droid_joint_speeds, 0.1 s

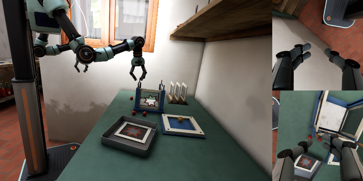R joints 22 13 90 17 -103 15, 557 -303 245, 16 6 -99, 96 -24 14, 22, tips 0 -20 145, 12 19 147, -12 19 146. L joints -28 8 137 6 -107 12, 263 258 204, 2 2 -100, -99 -11 -2, 32, tips 0 25 145, 12 -24 147, -12 -24 147. Torso joints 872. Base. Camera 96 -1131 437, 46 84 -28, 89 -46 7

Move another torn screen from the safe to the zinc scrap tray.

[0.31, -0.66, -0.49, -0.96, 0.12, 0.54, 0.82, 0.000, 0.000, 0.000, 0.000, 0.000, 0.000, 0.000, 0.000, 0.000, 0.00, 0.01, 0.00, 0.01, 0.00, 0.01, 0.74, 0.000, 0.000, 0.000, 0.000, 0.000, 0.000, 0.000, 0.000, 0.000, 0.000, 0.000, 0.000, 0.00]
